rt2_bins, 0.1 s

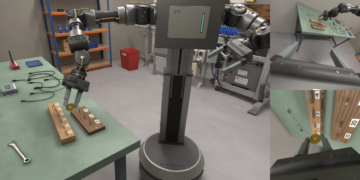R 580 -522 970, 59 -12 -80, -62 56 -55, 39. L 437 103 1143, 17 -85 -50, -90 -33 27, 110. Camera 1251 -149 1375, -90 -12 -42, -13 99 0

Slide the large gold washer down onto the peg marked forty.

0 122 127 129 108 125 159 178 128 128 128 128 128 128 0
